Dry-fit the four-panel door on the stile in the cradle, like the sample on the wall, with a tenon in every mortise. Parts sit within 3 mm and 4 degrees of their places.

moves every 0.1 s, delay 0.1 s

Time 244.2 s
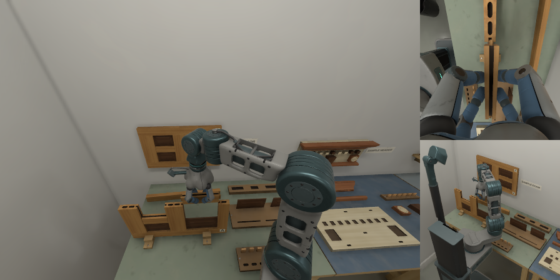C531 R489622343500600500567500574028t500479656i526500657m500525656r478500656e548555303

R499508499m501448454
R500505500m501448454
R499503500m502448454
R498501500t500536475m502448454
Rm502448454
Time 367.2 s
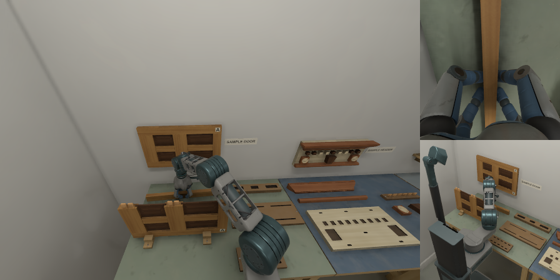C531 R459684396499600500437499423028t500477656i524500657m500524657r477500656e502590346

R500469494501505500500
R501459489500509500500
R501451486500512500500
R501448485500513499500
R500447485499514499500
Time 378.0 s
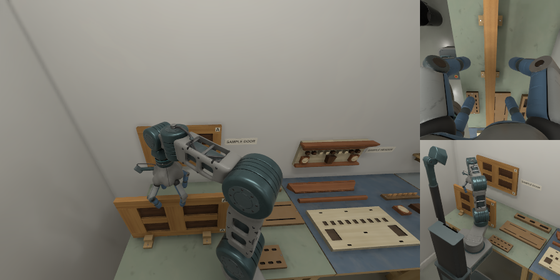C531 R463610341500600500567500575101t500440657i560500657m500560657r440500657e520554299

R502475466500500500500
R502486464
R502493473e510501493
R501498486
hold
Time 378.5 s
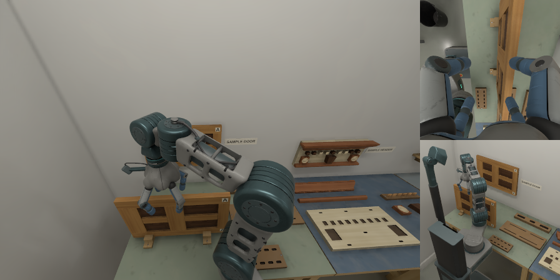C531 R463603327500600500567500575100t500441658i560500657m500560657r440500657e525554293

hold
hold
hold
hold
hold
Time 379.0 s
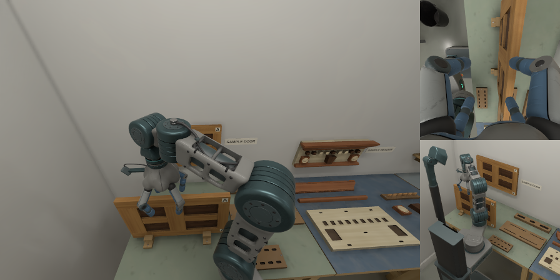C531 R463603327500600500567500575100t500441658i560500657m500560657r441500657e525554294

hold
hold
hold
hold
hold
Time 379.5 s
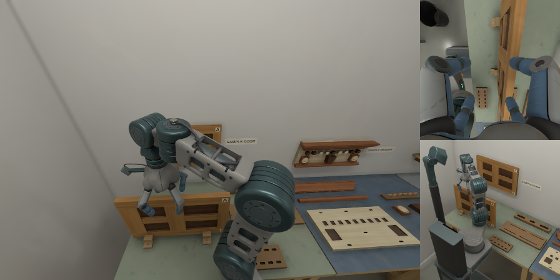C531 R463603327500600500567500575100t500441658i560500657m500560657r441500657e525554294

hold
hold
hold
hold
hold
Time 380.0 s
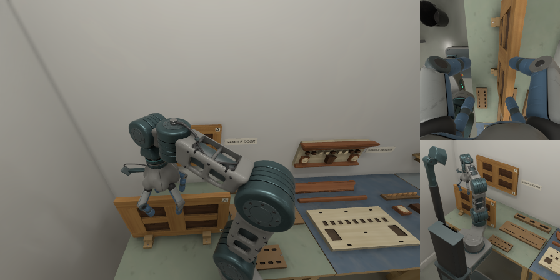C531 R463603327500600500567500575100t500441658i560500657m500560657r441500657e525554294

done
